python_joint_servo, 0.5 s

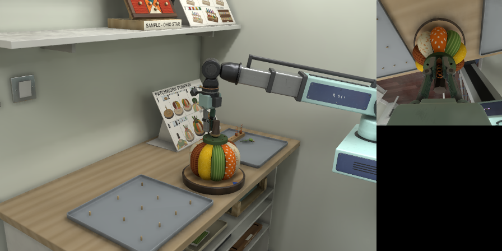R joints -29 99 90 90 0 -99 43, 600 309 210, 0 0 -100, -23 -97 0, 13. Torso joints 666. Base. Camera -81 1462 661, 53 -79 -32, -82 -56 2
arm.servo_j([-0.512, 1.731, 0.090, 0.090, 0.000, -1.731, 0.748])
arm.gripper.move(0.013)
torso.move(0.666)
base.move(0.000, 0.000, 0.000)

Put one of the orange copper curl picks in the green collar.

arm.servo_j([-0.512, 1.713, 0.089, 0.089, 0.000, -1.713, 0.748])
arm.gripper.move(0.000)
